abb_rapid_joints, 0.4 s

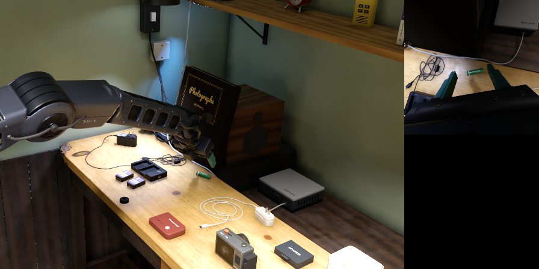R joints -47 77 26 42 -21 28 -10, 756 869 66, 20 58 -79, 94 -34 0, 69. Camera 953 -601 799, -12 91 -40, 99 16 5
MoveAbsJ [-46.5,76.8,25.8,42.0,-20.8,28.1,-10.0], vmax, fine, tool0;
g_MoveTo 69.4;

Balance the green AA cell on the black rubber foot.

MoveAbsJ [-47.9,80.5,26.2,36.0,-20.7,29.6,-11.1], vmax, fine, tool0;
g_MoveTo 70.0;
